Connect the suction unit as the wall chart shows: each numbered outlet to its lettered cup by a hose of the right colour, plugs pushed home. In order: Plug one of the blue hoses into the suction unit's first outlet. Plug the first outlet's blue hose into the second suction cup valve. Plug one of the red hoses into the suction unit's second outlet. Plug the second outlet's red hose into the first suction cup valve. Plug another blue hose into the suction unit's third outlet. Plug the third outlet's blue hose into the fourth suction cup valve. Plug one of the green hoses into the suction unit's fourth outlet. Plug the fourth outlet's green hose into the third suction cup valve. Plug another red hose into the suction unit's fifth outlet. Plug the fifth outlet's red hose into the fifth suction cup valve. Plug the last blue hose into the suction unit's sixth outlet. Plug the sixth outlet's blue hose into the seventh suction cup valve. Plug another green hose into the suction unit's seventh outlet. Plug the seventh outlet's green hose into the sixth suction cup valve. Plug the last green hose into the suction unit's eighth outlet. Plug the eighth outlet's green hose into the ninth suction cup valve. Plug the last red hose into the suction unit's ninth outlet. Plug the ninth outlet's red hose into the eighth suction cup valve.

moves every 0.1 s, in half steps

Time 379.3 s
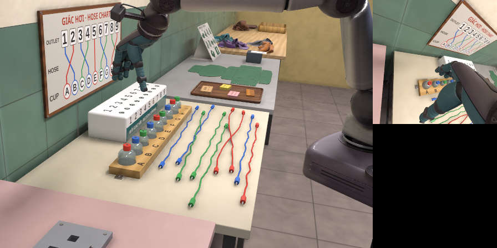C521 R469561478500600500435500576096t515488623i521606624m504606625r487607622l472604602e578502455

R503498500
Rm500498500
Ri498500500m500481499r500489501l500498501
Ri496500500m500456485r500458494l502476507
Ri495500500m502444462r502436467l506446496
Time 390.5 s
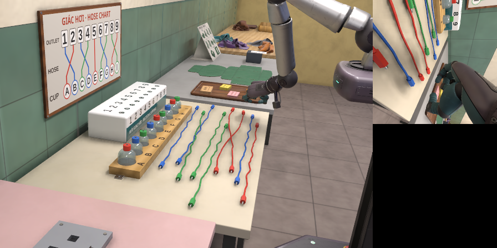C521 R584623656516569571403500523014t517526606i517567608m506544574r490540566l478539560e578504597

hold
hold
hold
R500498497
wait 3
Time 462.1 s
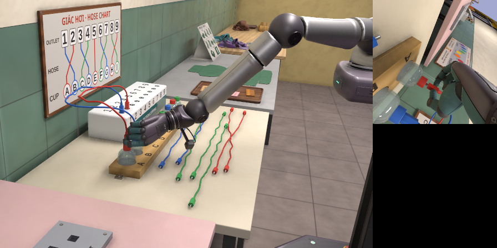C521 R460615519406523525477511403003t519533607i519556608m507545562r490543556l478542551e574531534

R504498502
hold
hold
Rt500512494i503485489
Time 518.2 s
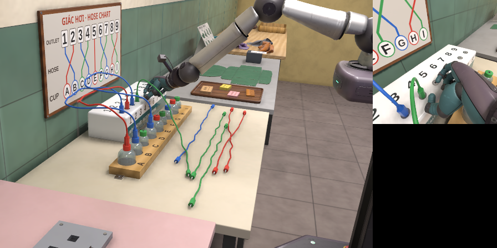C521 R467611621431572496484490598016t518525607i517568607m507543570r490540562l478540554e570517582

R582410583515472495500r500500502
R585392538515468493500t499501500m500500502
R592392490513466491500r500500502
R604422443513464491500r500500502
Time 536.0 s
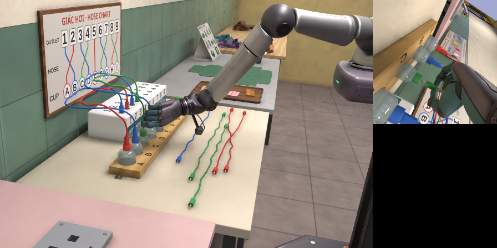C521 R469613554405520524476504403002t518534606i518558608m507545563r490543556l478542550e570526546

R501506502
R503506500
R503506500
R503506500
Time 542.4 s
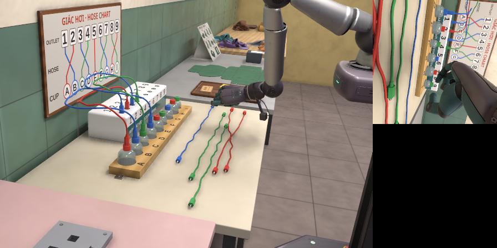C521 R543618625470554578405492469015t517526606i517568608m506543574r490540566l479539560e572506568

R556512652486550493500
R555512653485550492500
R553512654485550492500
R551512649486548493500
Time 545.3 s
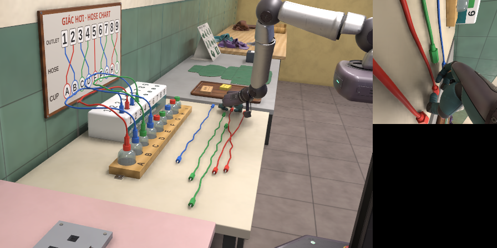C521 R562641677518568571403500525014t516526606i517567607m506543574r490540566l479539560e576523602

hold
hold
R506512498t501503500i500496501
Ri501496501
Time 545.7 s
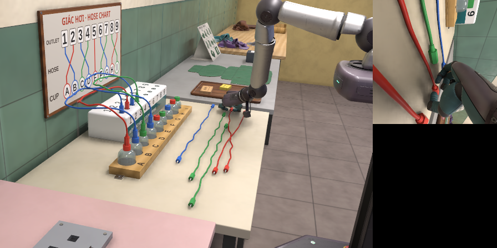C521 R561641677517568571403499525009t516530606i518565607m506543574r490540566l479539560e576523602

Rt502503500i501496501
Rt501497500i500495500
hold
hold
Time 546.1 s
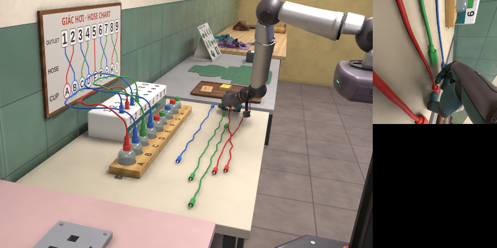C521 R561641677517568571403499525010t517529606i518563607m506543574r490540566l479539560e576523602

Rt501502499i500498499
Rt502510497i502491496m500500498r500500498l500500498
Rt502517493i503485492m500500497r500500497
Rt502517493i503483492m500500497l501500497
Rt503515493m500500497r500500497
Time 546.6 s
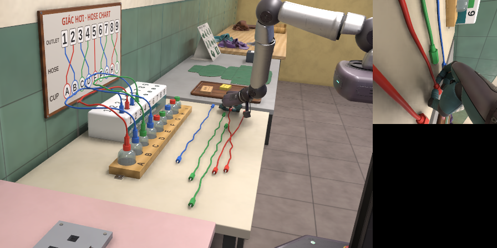C521 R562641677517568571403499525001t517535604i519560605m506543571r490540564l479539557e576523603

Ri502486494m500500497r500500497l501501497
Rt502514493i501485493m500500497
R508512493i500485493m500500497r500500497l500500498
R507500496m500500497r500500497l500500498
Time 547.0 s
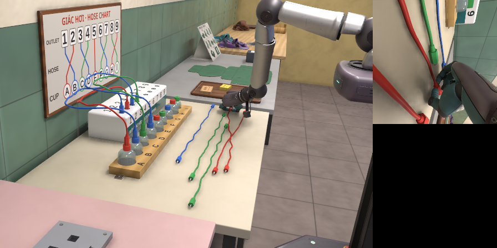C521 R562641677517568571403499525000t518537604i518560606m506543567r490540561l479540554e576523603

R507484499
R507464499i503484491m500500497r500501497l500501498
R503448500t501512493i503486492m500501498
R502458499t500507496i502490495m500501498l500501498
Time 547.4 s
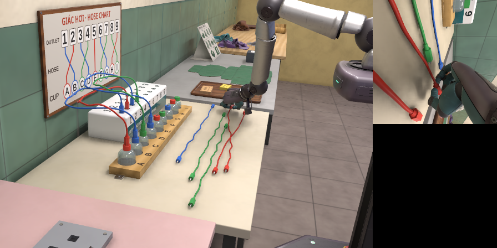C521 R562638677518569571403500525000t518536605i519559607m506543564r490541558l479540552e576518602

R502478499t500503498i501494497m500501498r499501498
Rt500504498m500501498l500501499
Rm500501499r499502499
hold
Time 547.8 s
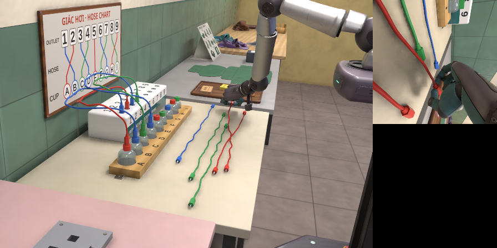C521 R562634677518568571403500525002t518535605i519559607m506545562r490542556l478542551e576516601

R502494499t500508496i501491496
R497474497494502505500t500509496
R493452495489504512500
R490434495485508516500
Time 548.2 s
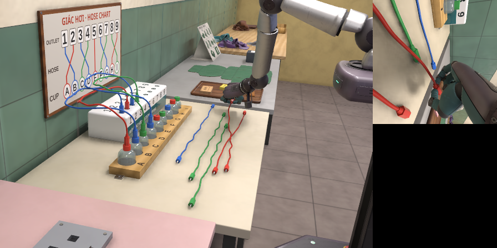C521 R562632677518570569403499525002t517535605i519558607m506545562r490543556l478542551e578511602

R489424496482510518500
R482398492474514522500
R477368488467518529500
R466352479463522534500t501510496i502490495
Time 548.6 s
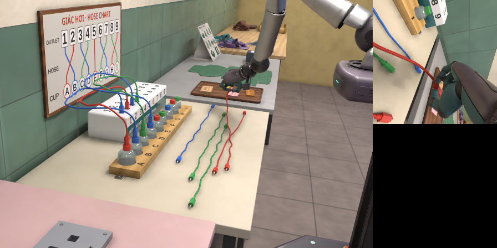C521 R559618675513580559406492532002t517535605i519558607m506545562r490543556l478542551e588493605

R458354470463524534500t501512494i502488493m500500501
R443374454463524534500t502514493i503486492
R428394441463526534500t502516491i503484490
R416418424463528534500t502512495i503488493m500500499
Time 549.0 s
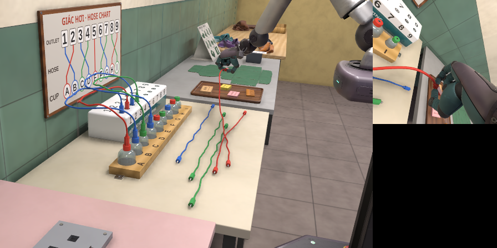C521 R548592667500593536416481550002t517535605i518558607m506545563r490543556l478542551e602474601

R406436412463528534500t501508497i502491495
R398456400463528534500
R393470394465528533500
R391482391465528533500
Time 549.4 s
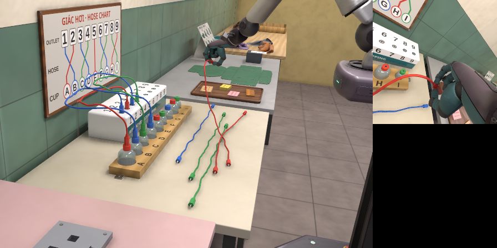C521 R531584650485598516430478568002t516535606i519558608m506545562r490543556l478542551e600470590

R389490389465528533500
R392496395466530534500
R391500401469530537500
R393504412470528539500m500500501e458540460
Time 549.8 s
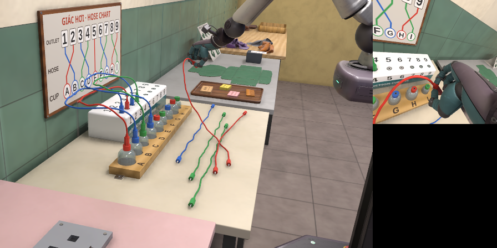C521 R510582631467594501448481583002t517535606i519558608m506545562r490543556l478542551e592474576

R397510425473528542500e461544486
R399518444474526543500e459552511
R403528464475526545500e454564529
R405544497477524546500
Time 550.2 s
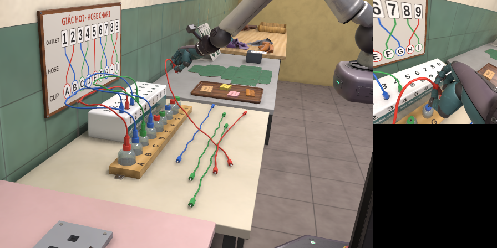C521 R493584620447584494465484592002t517535606i519558608m506545563r490543556l478542551e585482575

R406558525479524547500t502511494i502489493
R407572545480522544500t502513493i502487492
R408580547482518537500t502515492i503485490
R421578534484512527500t503517491i502483489
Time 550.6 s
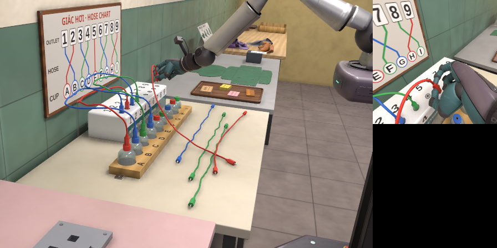C521 R475594623426567493482489598001t516536605i522558608m506545563r490543556l478542551e576502586

R433572518489508518500t504518490i500483488
R451554505493504511500t505519489i503482487
R467540499
R483522499
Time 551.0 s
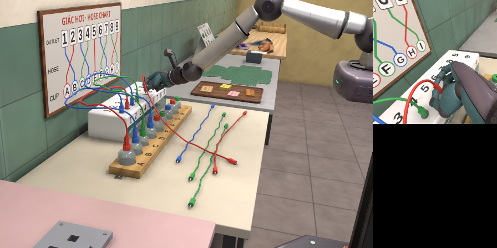C521 R463607626419558493488495599000t515536605i519558607m506545563r490543556l478542551e571519588

Rt504515492i503485490
Rt504510495i502489493m500500499r500501499l500501499
Rt503507497i501491495
R503498500500502500500
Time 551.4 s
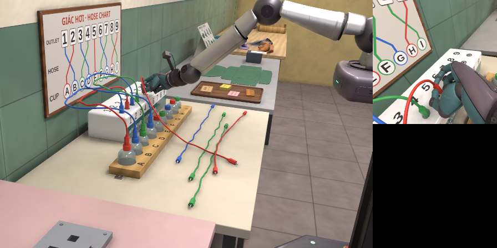C521 R462608626418557493487495599001t516535605i520558607m506545562r490543555l478543550e571522588

Rl500500501
hold
hold
hold
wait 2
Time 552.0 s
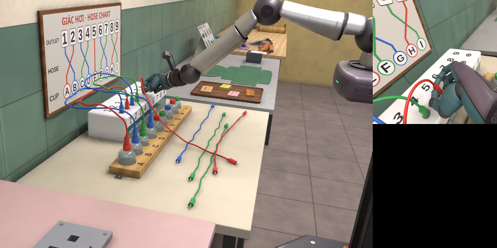C521 R461608626418558494488495599002t516535606i518557607m506545562r490543555l477543551e571522587

R503498503
hold
hold
R503498500494502505500
R501498502488506510500
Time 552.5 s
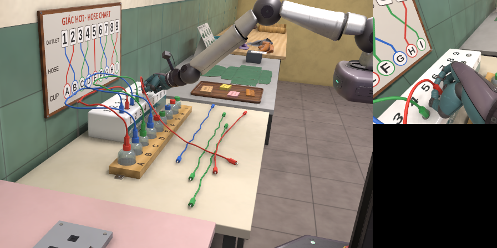C521 R461608627418557493489495599002t516535606i518557607m506545562r490543555l477543551e571522588

R501498502483508514500
R498498501483508514500
R500498500488506510500
hold
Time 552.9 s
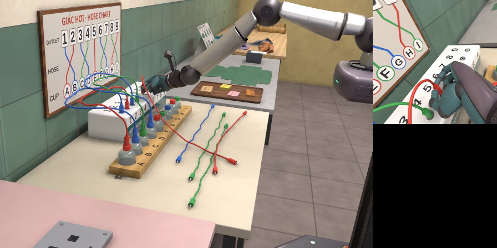C521 R461608627414550492493504600002t516535606i518557607m506545562r490543555l477543551e571523590

hold
hold
hold
R500500503502498506500
R497502500505496509500
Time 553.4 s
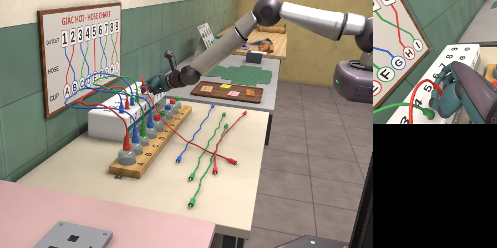C521 R461608627413549492494504600002t516535606i518557607m506545562r490543555l477543551e571523590

R497506500505496509500
R499506498502498506500
R501508502
R503508500
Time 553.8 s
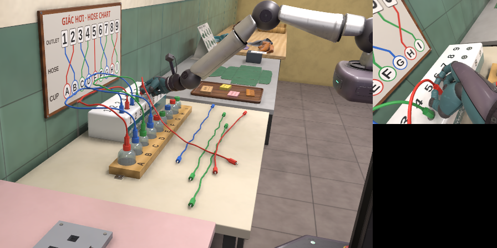C521 R460609627411545492492502600002t516535606i518557607m506545562r490544555l477543551e571526590

R503506500
R503506500
R503504500
R503506500
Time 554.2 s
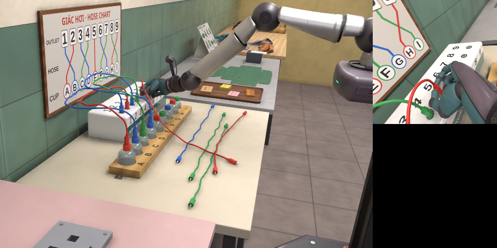C521 R460610627411545492492502600002t516535606i518557607m506545562r490544555l477543551e571528590

R503506500t502510495i502491494m500500501r500500501l501499500
R503506500t502509496i502492495
Rt502510495i502491494
Rt502512494i502489493
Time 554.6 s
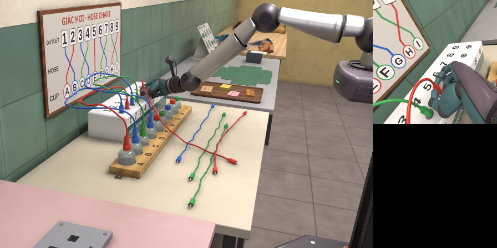C521 R460611627411545492492502600002t517535606i519557607m506545563r490543556l478542551e571528590

Rt502515493i502487492
Rt502516492i503485491
Rt503518490i504484489
Rt503520489i503482488
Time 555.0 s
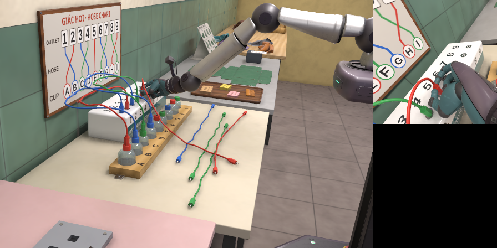C521 R460611626411545492492502600001t517535605i519557606m506545563r490543556l478542551e571528590

hold
hold
Rt503519489
hold
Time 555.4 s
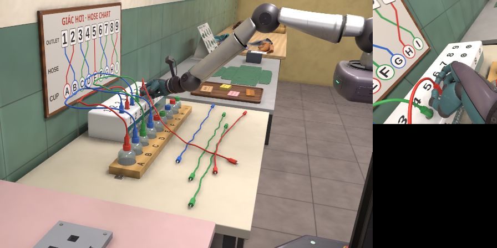C521 R460611627411545492492502600001t517536605i519558607m506545563r490543556l478542551e571528590

hold
hold
hold
hold
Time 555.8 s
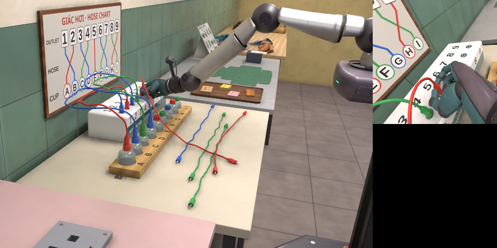C521 R460611627411545492492502600001t517536605i519558607m506545563r490543556l478542551e571528590

hold
R503502500503500497500
R502502499508500488500
R502502496511498485500
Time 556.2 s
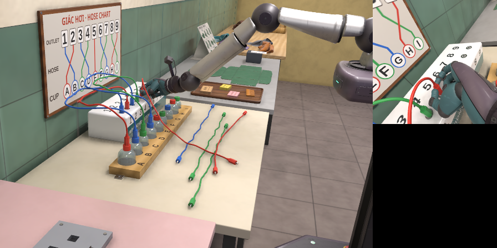C521 R460611626413548493492499600001t517536605i519558607m506545563r490543556l478542551e571528590

R503506497511498488500
R504508499508500493500
R507512499505500496500
R507514499506500495500
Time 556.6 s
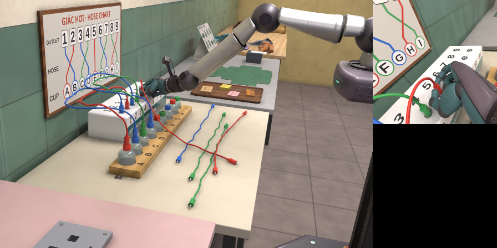C521 R460611626415552495491495599000t517536605i519558607m506545563r490543556l478542551e570528588

R507518499506500492500
R507520499505500490500
R507520499
R508522501
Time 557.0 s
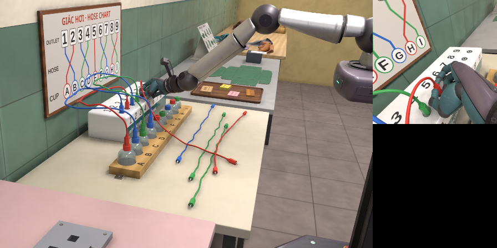C521 R460612626417555497491492599000t517536605i519558607m506545563r490543556l478542551e570529587

R508526501
R508528501
R507524499
R510524499
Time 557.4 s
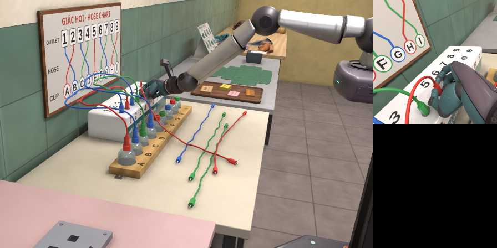C521 R460614626417555497491492599000t518536604i519558607m506545563r490543556l478542551e570530587

R501498502500500500500t502518491i504481487
Rt503518490i504482489
hold
R503500500
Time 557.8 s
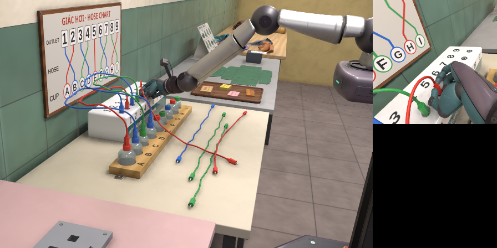C521 R460613626417556497491492599000t518536604i518558607m506545563r490543556l478542551e570530587

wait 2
Rt502513493i503487492
R503500500t501504498i501496498
R503498500t500499500i500501500
Rt500497501i500503500
Rt500495501i499505500
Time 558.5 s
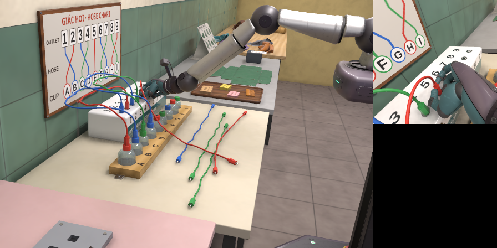C521 R460613626417555497491492599003t518535605i518560607m506545563r490543556l478542551e570530587

Rt500491500i499508500m500499505r500500503l500499501
Rt500492501i499508500m500499506r500498506l501498505
Rt499496501i499504501m500500506r500497507
Rm500500506r500498505l501499508
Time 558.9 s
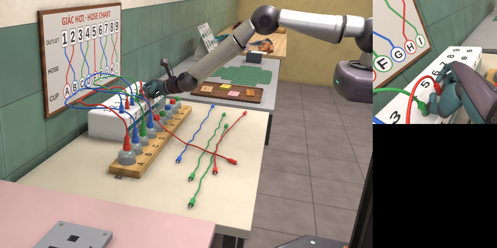C521 R460613626417556497491492599016t518526606i517568607m506544568r490541561l478539554e570530587

Ri500499500m500500505l501500507
R511494504500498500500m500499504r500500502l501500507
R548472509502494499500r500500503
R584446512504486499500r500500502
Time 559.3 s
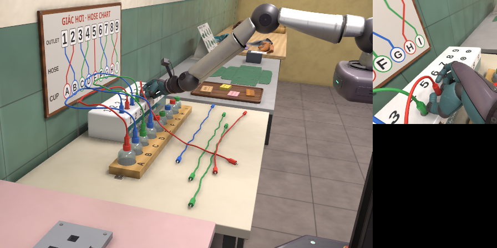C521 R462612626417556497490491599015t517526606i517568608m506544573r490541565l479539562e570527587

R605414500510474499500m500500501l500500499
R604402474514464498500
R597410435515456495500l500500498
R593430402515454493500l500500498
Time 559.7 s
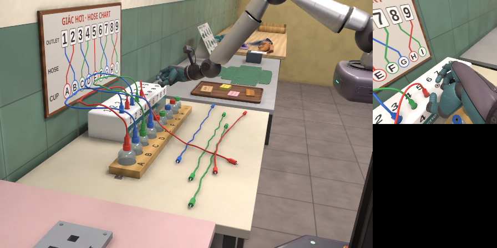C521 R479597623419558487473484595014t517526606i517568607m506543574r490541566l479539561e578502592

R590448378513452491500
R587462368515452490500
R587476365515452487500
R584492362515452484500
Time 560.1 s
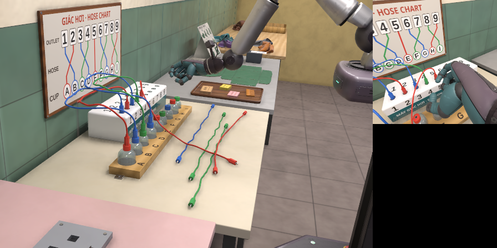C521 R495590601429564471447479582014t517526606i517568607m506543574r490541566l479539560e585486590

R583508363516452481500
R580526363516452479500
R577542365516454476500
R574556368518454474500
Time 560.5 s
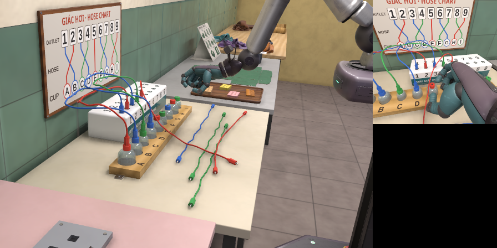C521 R509594577447575461424480562014t517526606i517568607m506543574r490541566l479539560e588481584

R569568372518456474500
R568576376515458474500
R566582380513460475500
R566584383513460475500
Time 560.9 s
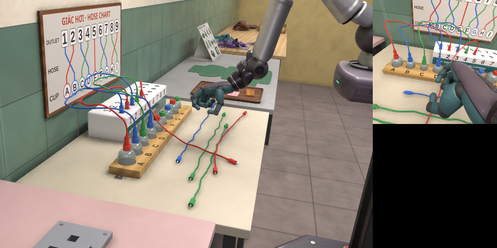C521 R520606557467585458410486542014t517526606i517568607m506543574r490541566l479539560e584484575

R561582390513462478500
R557576398511464482500
R551566415510470487500
R542556429508474488500
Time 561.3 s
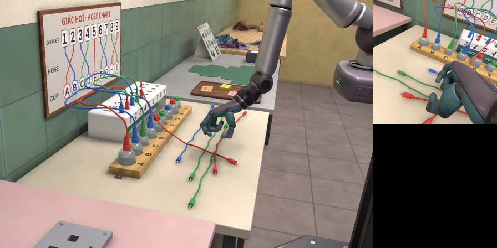C521 R532622537490591460402496518014t517526606i517568607m506543574r490541566l479539560e579491565

R532542449506482492500
R521528463503488495500
R516514481
R506504492
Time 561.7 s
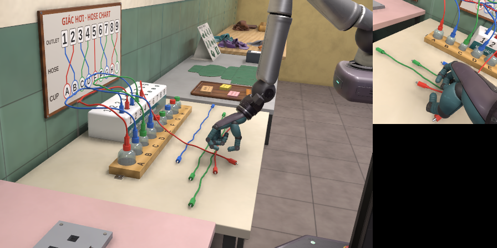C521 R537628529497593462400500509014t517526606i517568607m506543574r490541566l479539560e577495560

R503500500500498500500
hold
hold
hold
